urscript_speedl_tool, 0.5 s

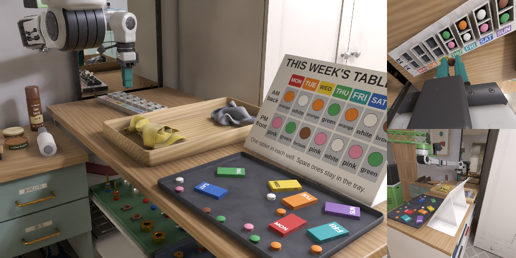R -250 360 1493, 0 100 -1, 43 -1 -90, 17. Base. Camera 464, 0 34 94, 100 0 0

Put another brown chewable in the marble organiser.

speedl(in_tool([-0.001, -0.067, 0.085, 0.00, 0.00, 0.00]), a=5)
rq_move(254)
set_base([0.000, 0.000, 0.000])
